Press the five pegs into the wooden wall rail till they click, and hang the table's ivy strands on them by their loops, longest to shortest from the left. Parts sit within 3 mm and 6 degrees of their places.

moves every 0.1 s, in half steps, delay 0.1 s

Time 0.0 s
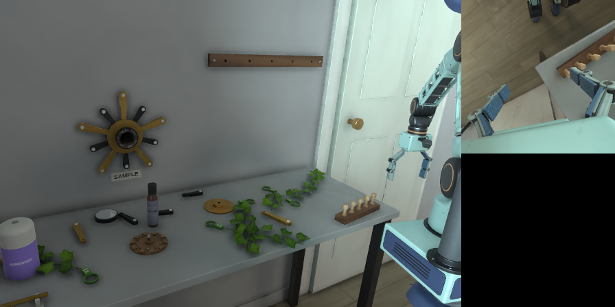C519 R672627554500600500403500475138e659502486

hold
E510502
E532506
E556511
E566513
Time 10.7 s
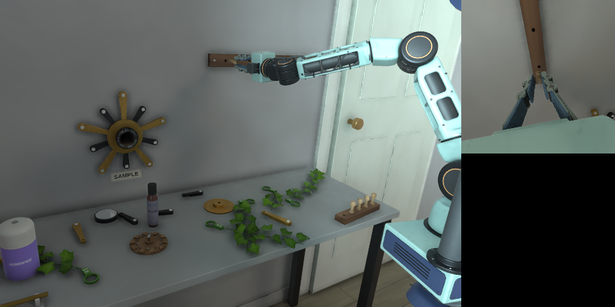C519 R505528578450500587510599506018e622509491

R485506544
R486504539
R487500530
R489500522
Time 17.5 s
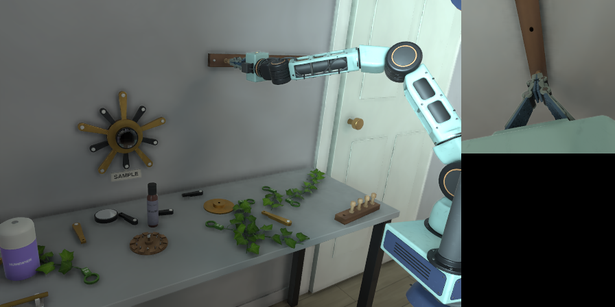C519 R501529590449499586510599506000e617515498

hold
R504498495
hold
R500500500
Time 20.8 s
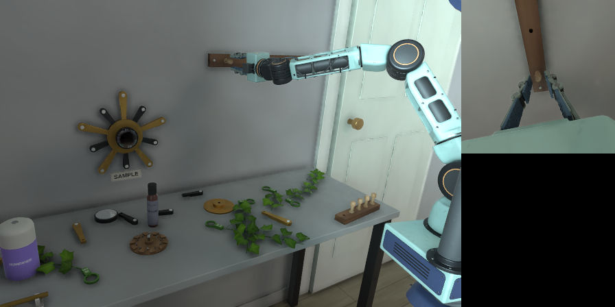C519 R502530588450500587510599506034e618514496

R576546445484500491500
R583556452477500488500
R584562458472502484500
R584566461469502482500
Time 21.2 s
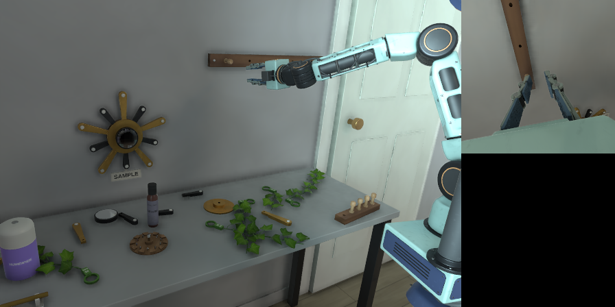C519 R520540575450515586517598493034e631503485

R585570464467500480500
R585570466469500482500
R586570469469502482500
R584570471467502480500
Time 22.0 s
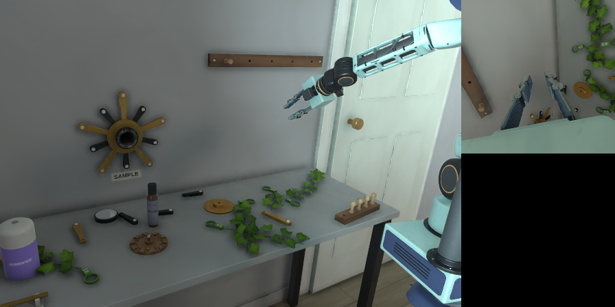C519 R557569561461561569541578453034e644493457

R582568471470500483500
R582566471470500483500
R583568470468500483500
R584568468468500483500
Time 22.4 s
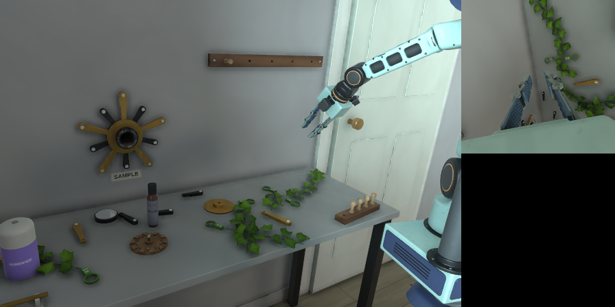C519 R575583554470579553549561438034e644492453

R584568468469500482500
R584570471469500482500
R582570471470500483500e525504546
R580572473470500483500e529508554
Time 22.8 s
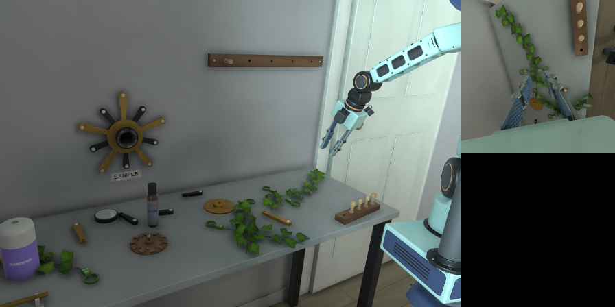C519 R593599548480592533556538426034e646492456

R580574473472502481500e531514566
R572578474472500481500e529518574
R568584476472500484500e527524580
R558590479475500486500e523530582
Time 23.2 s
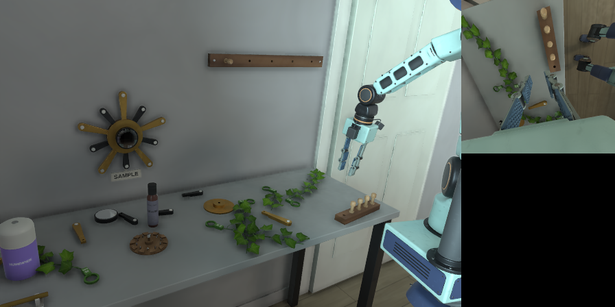C519 R610616542493599512559514420034e653495470

R548588483481500488500
R527572490490500493500
R511550496
R501522498
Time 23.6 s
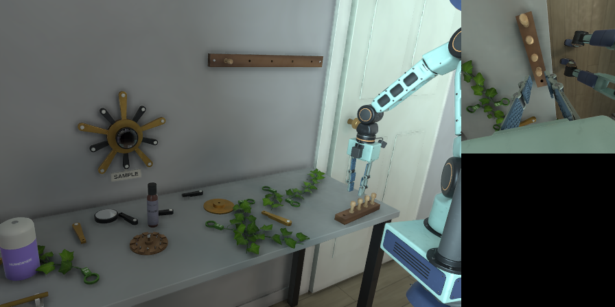C519 R619633538500600500560500420034e657502486

hold
hold
hold
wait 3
R500518500
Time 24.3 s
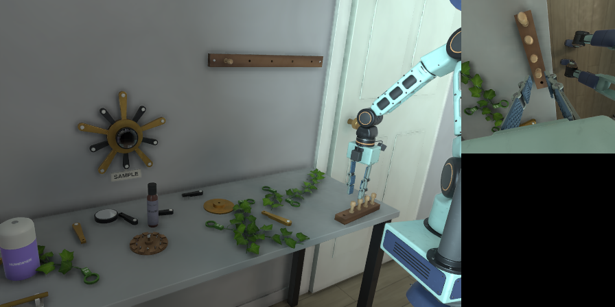C519 R619635538500600500560500420034e657502488

R500536500
R499542502
R497536500
R498522499500500500500
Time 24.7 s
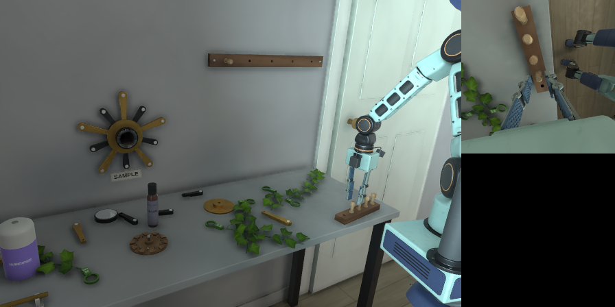C519 R619642538500600500559500420034e656505493

hold
hold
R500498500500500500466
hold
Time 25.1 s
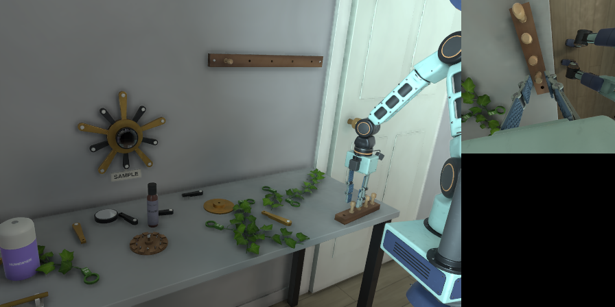C519 R619644538500600500559500420034e656506495

hold
hold
hold
hold
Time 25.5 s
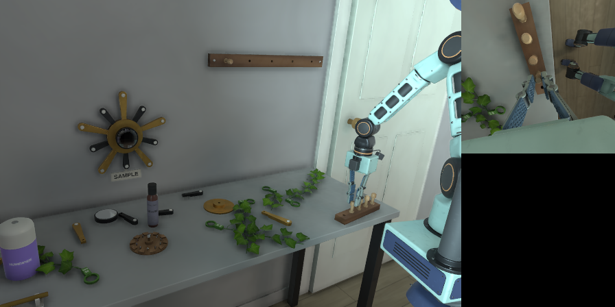C519 R618644538500600500559500419019e656506495

hold
hold
Re512504504
Re529512512
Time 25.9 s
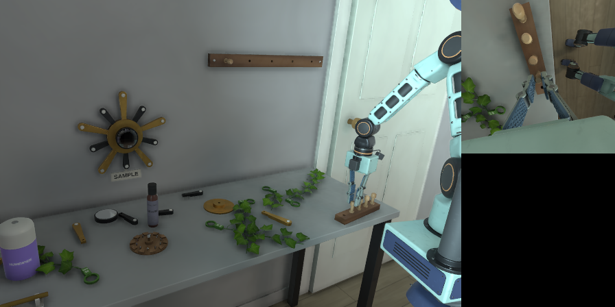C519 R618644538500600500559500420018e656506495

R503502500e542518517
R502502501500500500500e548522519
Re550526520
Re552530521
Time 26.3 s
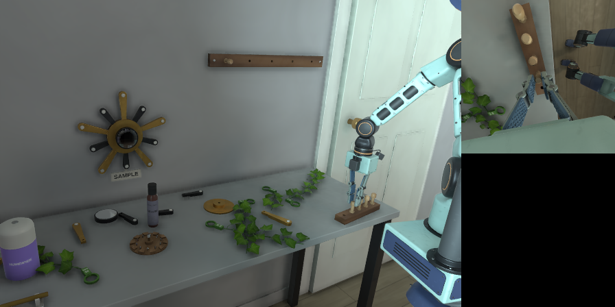C519 R619644538500600500559500420018e664510498

Re555534524
Re559540524
Re559546524
R500500500e558550523
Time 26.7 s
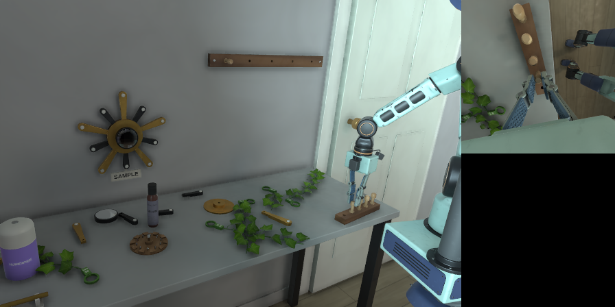C519 R619644538500600500559500420018e676517503

R500486500e541530508
R500468500e518500489
R496444499503500500500e509478472
R489422504506500502500
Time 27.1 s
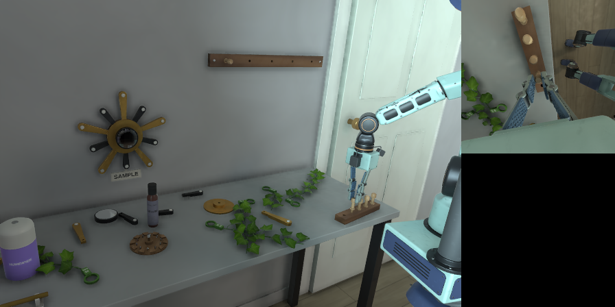C519 R618638538500600500559500420018e685523504

R479412512512500507500
R467408518519500512500
R458410523525500516500
R448412529530500517500e502466444
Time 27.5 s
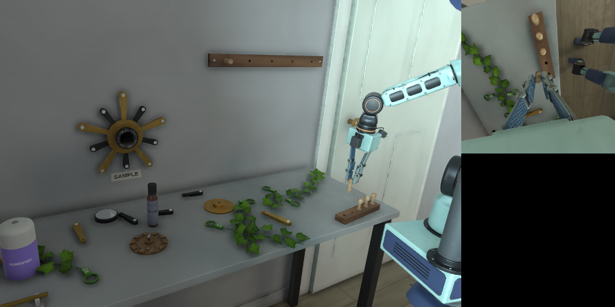C519 R613619541493599512559514420018e686514493

R442416531530500517500
R438420533530498517500
R436422535531498518500
R435424536531500518500
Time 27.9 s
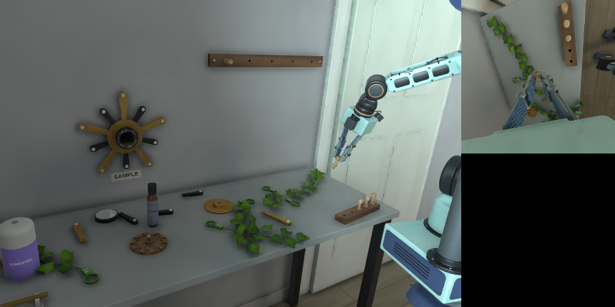C519 R600600548481592534556539427018e684507482

R431428538530500520500
R430428540531500518500
R430430540531500518500
R428432539531498518500
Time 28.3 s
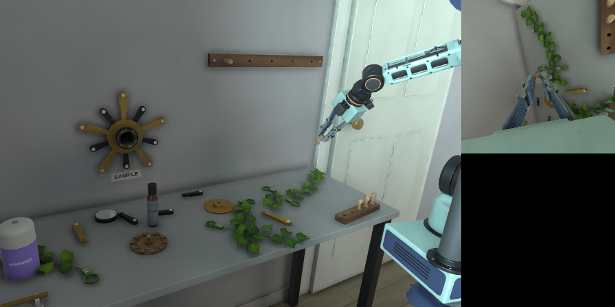C519 R588586556471581552550559436018e678501474

R430432537530498517500
R431432538530500517500
R436438535528500516500e401474439
R446448529525500514500e413484450
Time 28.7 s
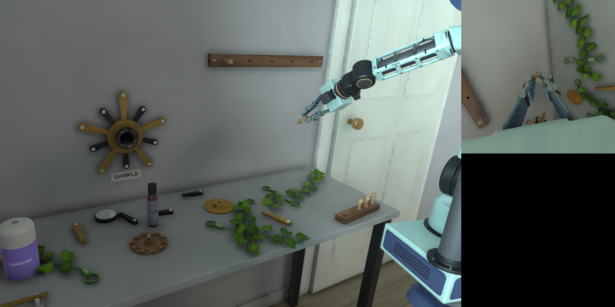C519 R570569565460560569540579454018e662495465

R454450528522500514500e444492478
R450444530524500515500e486502522
R442436534526500515500e517514568
R434432541530500517500e527526598
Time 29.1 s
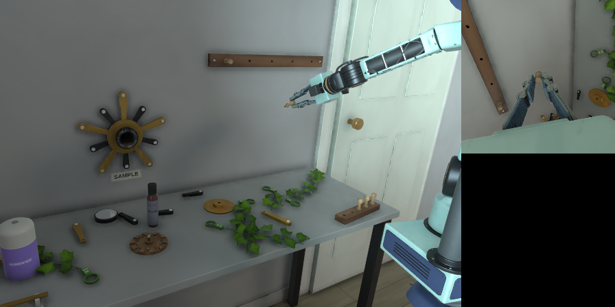C519 R561560571456546577533588466018e651493462

R432430544531500518500
R431430546533500520500
R431430546533500520500
R434434548530498517500
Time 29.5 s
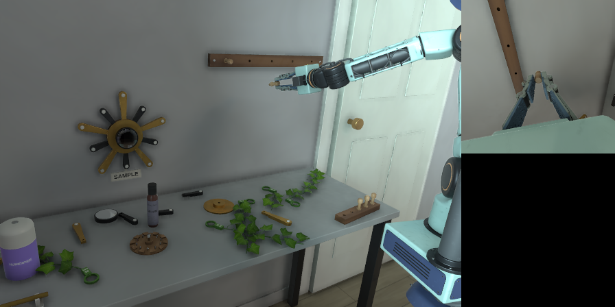C519 R546545580452522585521597487018e653500483

R436436552524498515500
R447450550517500510500
R461466546
R480482530504500501500
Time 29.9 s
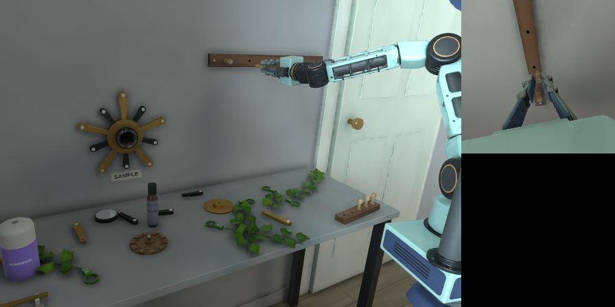C519 R532532591450502587511599504018e646509499

R496494512502500501500
hold
R502500501
hold
hold
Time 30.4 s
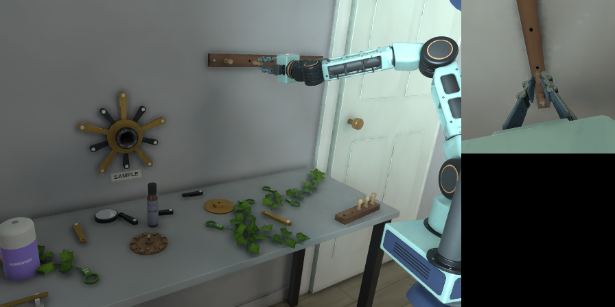C519 R529530595450500587510599506018e644511502

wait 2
R496498515
R490496530
R486498535
R490498530
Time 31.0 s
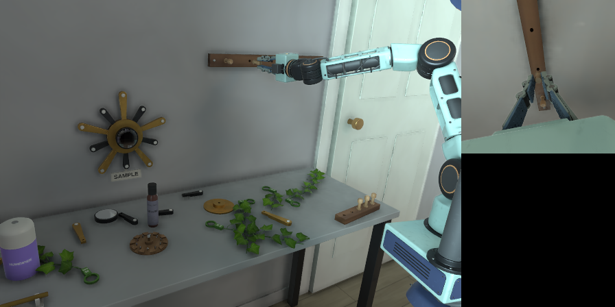C519 R528529598450500587510599505018e643513503

R490498523
R491500518
R491500516
R494500515
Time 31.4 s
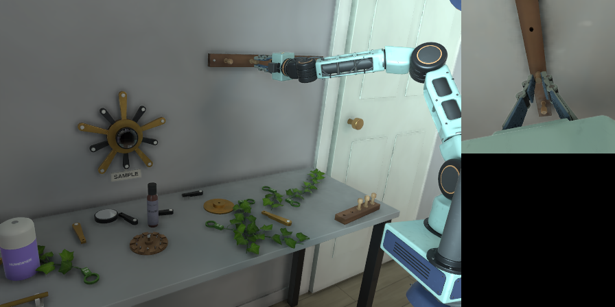C519 R526529603450500587510599506018e640516506

R494500511
R497500508
hold
hold
R495504514
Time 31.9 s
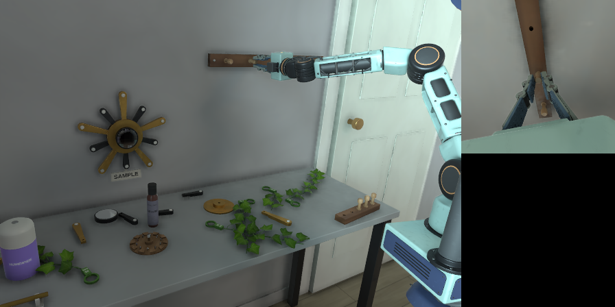C519 R525529605450500587510599505018e639517507

R496506519
R495508524
R494508525
Re495516514
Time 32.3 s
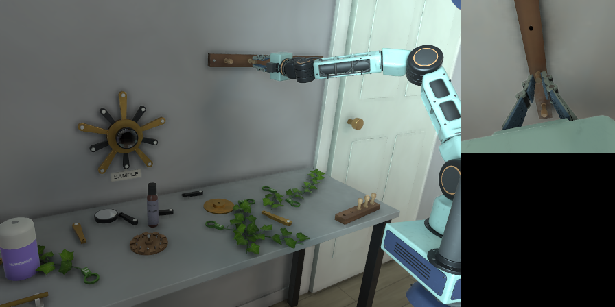C519 R524529606450500586510599506018e638518508

R496508522500502500500
hold
hold
R498504513
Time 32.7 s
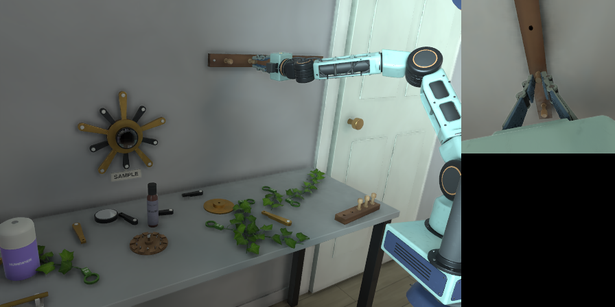C519 R524529606450499587509599506018e638519509

R499500504
R502500501
R504500498
R504500498
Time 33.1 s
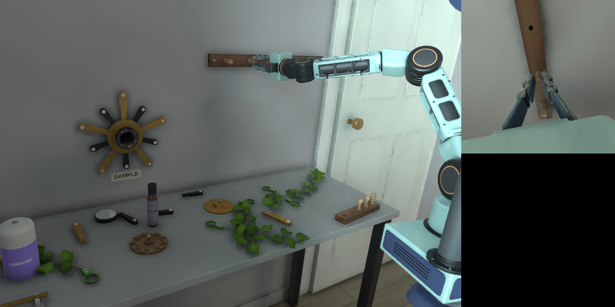C519 R524529606450500587510599506018e639518509

hold
hold
R502500497500500500516
hold
hold
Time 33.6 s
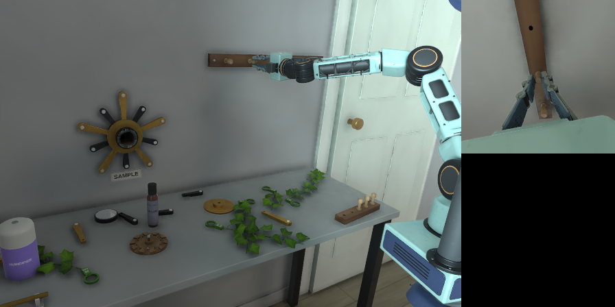C519 R524529606450499587510599506022e639518508

hold
hold
hold
R508500489
R521502468
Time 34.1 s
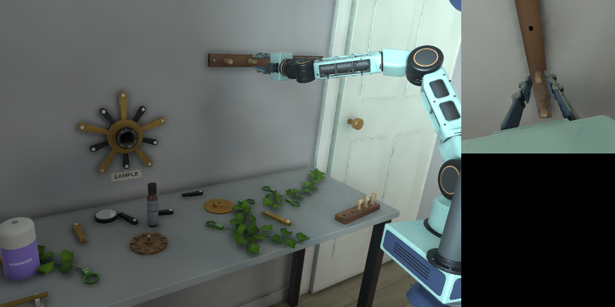C519 R525529605450500587510599506034e639518508

R540512450497500498500
R556530439492500494500
R566546442484500491500
R571556448475502486500
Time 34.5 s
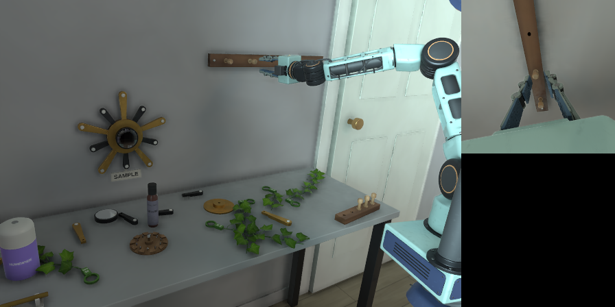C519 R533532596450503587511599504034e647511501

R572562454470502483500
R574566455469500482500e524452411
R576570459469500482500e512458407
R576572462467500480500e490462400
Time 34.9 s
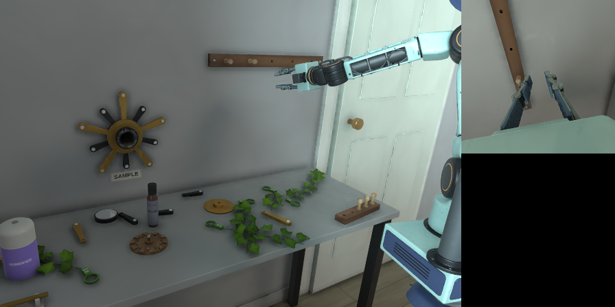C519 R546543586451521585521597487034e654500483

R572570461469500482500e484472411
R569566464470502483500e505484444
R570568467472502484500e538500489
R571570466470500483500
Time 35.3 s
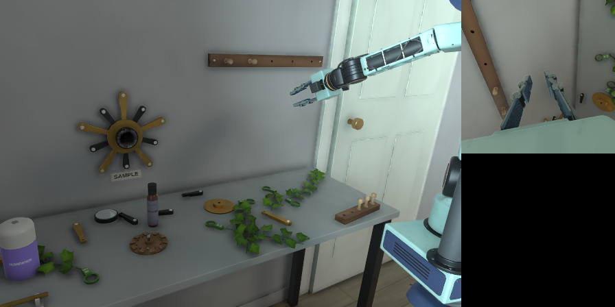C519 R565559576457548576534587464034e654494466

R574568465469500482500
R575568464468500483500
R573568462468500483500
R573568462469500482500
